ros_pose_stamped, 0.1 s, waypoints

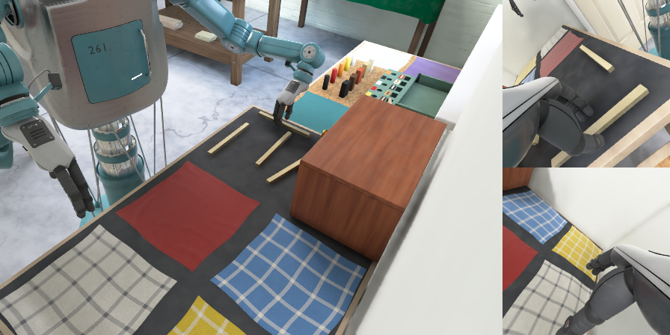R 491 -311 226, 0 0 -100, 100 0 0, 96, tips 15 -12 123, 21 106 124, 4 106 125. L 437 397 25, 0 0 -100, -11 99 0, 34, tips 15 -22 124, 21 -71 125, 4 -71 125. Base. Camera 1003 -429 687, -48 57 -67, 73 68 6
right_pose: {position: {x: 0.4914, y: -0.3105, z: 0.2258}, orientation: {x: 0.707, y: 0.707, z: 0.000, w: 0.000}}
right_gripper: {position: 0.0960}
right_thumb: {thumb_x: 0.0151, thumb_y: -0.0120, thumb_z: 0.1231}
right_index: {index_x: 0.0212, index_y: 0.1056, index_z: 0.1243}
right_middle: {middle_x: 0.0041, middle_y: 0.1063, middle_z: 0.1253}
left_pose: {position: {x: 0.4367, y: 0.3965, z: 0.0250}, orientation: {x: 0.055, y: -0.998, z: 0.002, w: 0.002}}
left_gripper: {position: 0.0337}
left_thumb: {thumb_x: 0.0153, thumb_y: -0.0224, thumb_z: 0.1244}
left_index: {index_x: 0.0211, index_y: -0.0711, index_z: 0.1255}
left_middle: {middle_x: 0.0042, middle_y: -0.0712, middle_z: 0.1249}
base: {forward: 0.0000, left: 0.0000, turn_left: 0.000}

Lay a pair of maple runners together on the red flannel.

right_thumb: {thumb_x: 0.0150, thumb_y: -0.0120, thumb_z: 0.1231}
left_pose: {position: {x: 0.4369, y: 0.3966, z: 0.0191}, orientation: {x: 0.055, y: -0.998, z: 0.002, w: 0.002}}
left_gripper: {position: 0.0341}
left_thumb: {thumb_x: 0.0154, thumb_y: -0.0219, thumb_z: 0.1247}
left_index: {index_x: 0.0210, index_y: -0.0709, index_z: 0.1257}
left_middle: {middle_x: 0.0042, middle_y: -0.0712, middle_z: 0.1259}
base: {forward: -0.0001, left: 0.0004, turn_left: 0.000}
